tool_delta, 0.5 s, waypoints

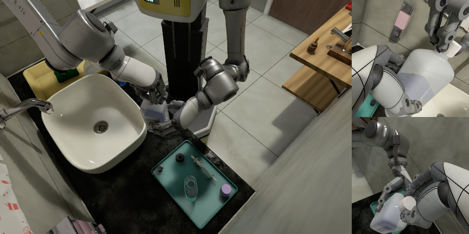R -96 483 367, 1 100 0, 96 -1 -29, 25, tips 15 30 134, 26 71 135, 7 71 135, -11 43 71. L -87 593 364, -85 46 24, 27 0 96, 51, tips 13 -16 134, 25 -83 136, 7 -84 135, -11 -84 131. Base. Camera 856, -4 85 52, 100 4 0

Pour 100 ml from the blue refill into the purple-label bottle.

R501500500500500500480t505544479i497477491m499477489r500500494 L501500499500500500485t502459488i499523495m499511498r500505500 B500500500
